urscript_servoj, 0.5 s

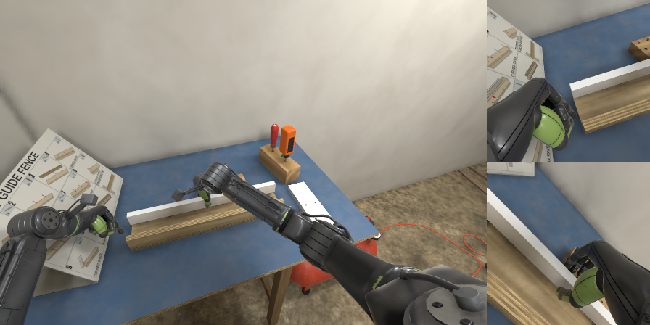R joints 42 20 -39 78 17 -67 31, 628 -160 864, 7 -4 -100, 100 5 7, 33, tips 16 22 125, 21 71 126, 4 71 126, -12 71 122, -27 73 109. L joints 43 14 -25 65 43 -68 18, 618 106 869, -17 -41 -90, -98 13 13, 0, tips 21 -44 80, 17 -47 124, 6 -44 75, -10 -40 66, -22 -38 59. Torso joints 467. Base. Camera 101 -39 1447, 69 -35 -63, -45 -89 0
servoj([0.7324, 0.3426, -0.6874, 1.3563, 0.2953, -1.1638, 0.5337]) # right
rq_move(166) # right
set_thumb([0.016, 0.022, 0.125]) # right
set_index([0.021, 0.071, 0.126]) # right
set_middle([0.004, 0.071, 0.126]) # right
set_ring([-0.012, 0.071, 0.122]) # right
set_little([-0.027, 0.073, 0.109]) # right
servoj([0.7565, 0.2401, -0.4427, 1.1387, 0.7586, -1.1809, 0.3092]) # left
rq_move(255) # left
set_thumb([0.021, -0.044, 0.080]) # left
set_index([0.017, -0.047, 0.124]) # left
set_middle([0.006, -0.044, 0.075]) # left
set_ring([-0.010, -0.040, 0.066]) # left
set_little([-0.022, -0.038, 0.059]) # left
set_torso([0.467])
set_base([0.000, 0.000, 0.0000])

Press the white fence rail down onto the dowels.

servoj([0.7808, 0.3544, -0.6637, 1.4312, 0.3298, -1.2760, 0.5208]) # right
rq_move(169) # right
set_thumb([0.016, 0.023, 0.124]) # right
set_thumb([0.022, -0.044, 0.080]) # left
set_index([0.018, -0.048, 0.125]) # left
set_middle([0.006, -0.043, 0.075]) # left
set_ring([-0.010, -0.040, 0.067]) # left
set_little([-0.022, -0.038, 0.060]) # left
set_base([0.000, 0.000, -0.0003])
